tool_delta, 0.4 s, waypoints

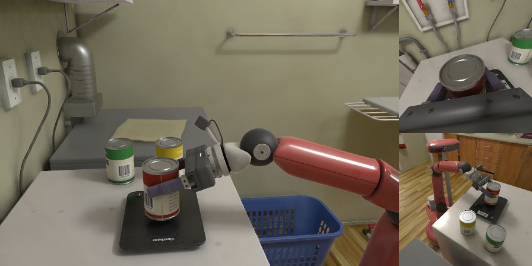R -87 325 613, -94 34 -1, -1 0 100, 74. Camera 1284, 0 34 94, 100 -1 0

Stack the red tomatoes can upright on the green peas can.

R575504474499500500490
